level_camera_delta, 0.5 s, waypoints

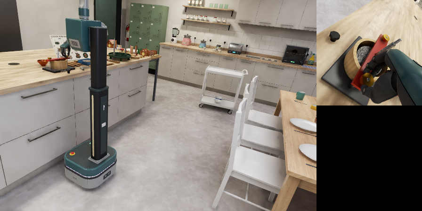R -864 440 2110, 0 100 1, -38 0 -92, 22, tips 14 28 124, 24 65 125, 5 65 124, -10 40 61, -21 40 55. Base. Camera 1478, 4 38 92, 99 -11 0

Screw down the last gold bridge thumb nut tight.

R499502499501535499485t502516496i499493498m501493498r500501495l500501496 B500500500
